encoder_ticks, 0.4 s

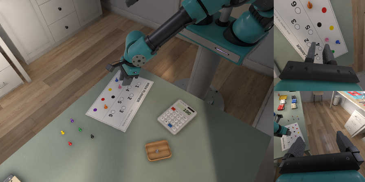R joints -10 8 141 33 -46 130, 501 -287 296, 93 -13 -34, -6 -98 20, 94. L joints -15 58 79 145 -32 21, 715 -42 76, 33 -11 -94, -31 -95 0, 24. Camera 1040 419 710, -40 -47 -79, -73 68 -4
1932,2140,3648,2428,1520,3524,94,1881,2706,2951,3701,1687,2291,24

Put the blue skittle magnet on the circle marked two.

1932,2140,3649,2426,1520,3524,94,1826,2739,2939,3716,1696,2271,24
